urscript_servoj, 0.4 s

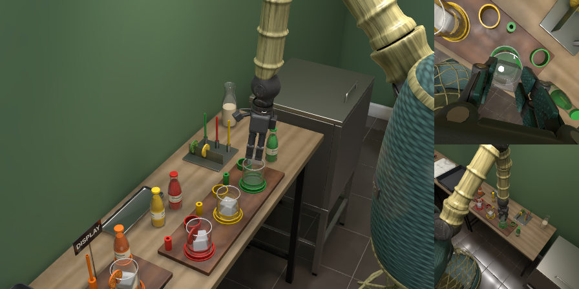R joints 143 21 -22 136 -5 2 -21, 468 -436 997, 9 -1 -100, -8 -100 0, 41. Torso joints 793. Base. Camera 463 911 1946, 8 -82 -57, -100 -9 0
servoj([2.4971, 0.3599, -0.3870, 2.3682, -0.0815, 0.0378, -0.3598])
rq_move(162)
set_torso([0.793])
set_base([0.000, 0.000, 0.0000])

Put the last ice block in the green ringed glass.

servoj([2.4315, 0.3814, -0.3659, 2.3512, -0.0827, 0.0863, -0.3586])
rq_move(183)
set_base([0.000, 0.000, 0.0004])
